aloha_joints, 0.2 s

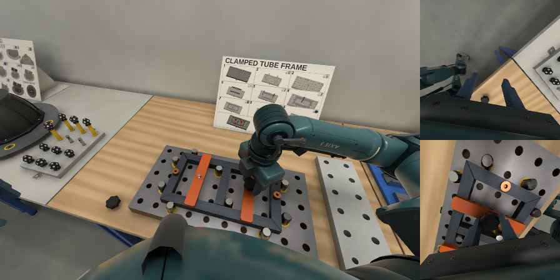R joints 58 50 -64 135 -105 104 157, 314 -172 947, 0 0 -100, -98 -19 0, 38. L joints 75 89 -73 121 -90 91 129, 342 394 993, 1 0 -100, 99 12 1, 54. Torso joints 419. Base. Head -11 45. Camera 109 -15 1349, 69 -14 -71, -20 -98 0
[1.302, 1.547, -1.273, 2.118, -1.567, 1.593, 2.258, 0.49, 1.004, 0.873, -1.116, 2.348, -1.828, 1.812, 2.744, 0.35, 0.419, 0.000, 0.000, 0.000, -0.196, 0.786]

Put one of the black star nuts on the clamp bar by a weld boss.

[1.302, 1.547, -1.272, 2.119, -1.567, 1.594, 2.258, 0.49, 1.000, 0.877, -1.118, 2.346, -1.833, 1.808, 2.738, 0.44, 0.419, 0.000, 0.000, 0.000, -0.199, 0.786]
